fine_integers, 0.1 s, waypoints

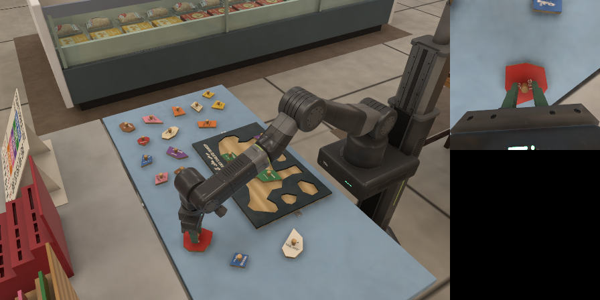R 784 26 26, 0 0 -100, 67 75 0, 28. Base. Camera 1024 684 945, -36 -68 -64, -88 47 -1
78444,2611,2592,11177,29358,-62,2834,0,0,0

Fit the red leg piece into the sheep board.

78429,2610,2575,10958,29433,-53,34,18,-58,-10
